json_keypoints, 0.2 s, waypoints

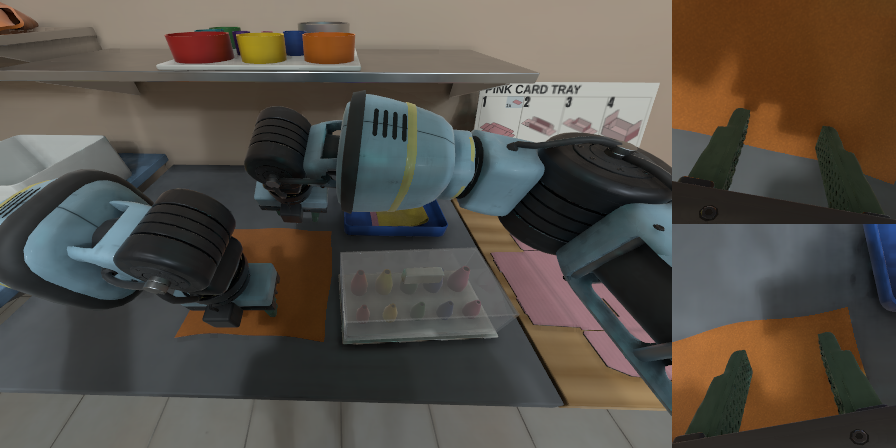R 556 86 88, 45 6 -89, 2 -100 -5, 50. L 378 142 39, 16 0 -99, 3 -100 1, 50. Base. Head 2 44. Camera 215 3 394, 72 2 -70, 3 -100 0
{"right": {"points": [501.6, 79.0, 195.0, 555.2, 120.8, 90.0, 556.6, 50.5, 86.3]}, "left": {"points": [358.5, 142.1, 157.1, 379.0, 106.9, 38.9, 376.9, 177.0, 38.5]}, "base": [0.0, 0.0, 0.000], "head": [0.029, 0.770]}

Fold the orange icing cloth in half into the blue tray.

{"right": {"points": [499.3, 99.1, 177.4, 552.9, 145.6, 74.5, 554.4, 75.6, 67.7]}, "left": {"points": [358.9, 146.9, 155.5, 378.7, 111.7, 37.2, 376.6, 181.9, 36.8]}, "base": [0.7, 0.4, 0.001]}
